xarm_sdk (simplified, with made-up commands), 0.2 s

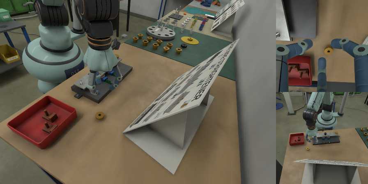R 412 -210 95, -1 1 -100, 89 -45 -2, 42, tips 0 -29 147, 25 14 146, -25 15 146. Base. Camera 650 -495 423, -26 68 -68, 88 45 12
arm.set_servo_cartesian([412.0, -210.0, 94.5, -179.1, 0.0, 63.5])
arm.set_gripper_position(250)
arm.move_thumb(0.0, -29.0, 146.6)
arm.move_index(25.2, 14.1, 146.4)
arm.move_middle(-24.8, 14.6, 146.2)
base.move(0.0, 0.0, 0.0)

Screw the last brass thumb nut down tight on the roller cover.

arm.set_servo_cartesian([429.7, -248.9, 82.1, -179.6, 0.1, 87.4])
arm.set_gripper_position(251)
arm.move_thumb(0.0, -29.5, 146.0)
arm.move_index(25.2, 14.2, 146.3)
arm.move_middle(-24.9, 14.6, 146.2)
base.move(-0.1, 0.0, 0.0)
